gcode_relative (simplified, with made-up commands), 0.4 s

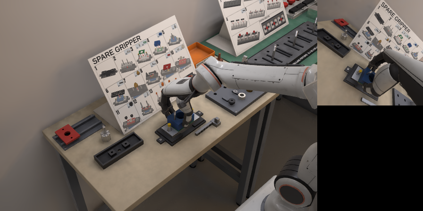R 504 77 62, 0 -4 -100, 100 3 0, 52, tips 22 29 177, 34 102 178, 9 102 178, -14 61 79, -31 59 72. Base. Camera -169 690 942, 58 -46 -67, -65 -76 -4

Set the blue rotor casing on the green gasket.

G91 G1 X0.5 Y0.8 Z-3.1 A0.0 B0.0 C0.0 S37.6
